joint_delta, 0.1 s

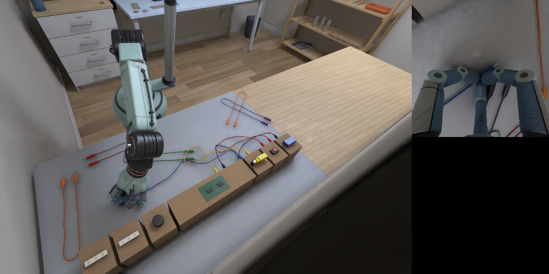R joints 16 25 74 -24 60 144, 571 -255 5, 3 -44 -90, -85 -48 21, 4, tips 0 -11 133, 9 5 130, -8 6 133. Torso joints 25. Base. Camera 885 -190 636, -50 38 -78, 54 84 6

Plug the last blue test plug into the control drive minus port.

R501497497502506496496t500504497i501500502m504494495 B500500500
